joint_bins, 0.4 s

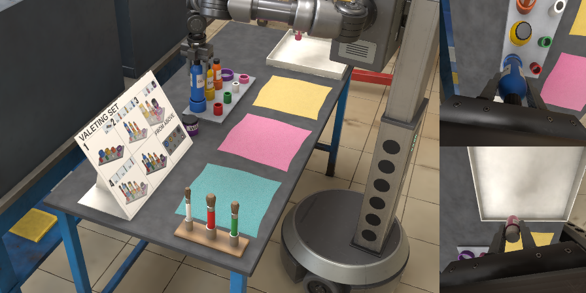R joints 106 39 -122 127 -65 -2 -117, 419 -270 172, 0 0 -100, -94 -34 0, 28. L joints 99 28 -116 83 -69 10 60, 589 270 171, 1 0 -100, -100 -9 -1, 51. Torso joints 802. Base. Camera -335 1678 1110, 40 -69 -60, -86 -51 0

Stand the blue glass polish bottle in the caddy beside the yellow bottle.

128 128 128 128 128 128 128 53 125 128 128 126 130 126 127 104 128 128 128 128
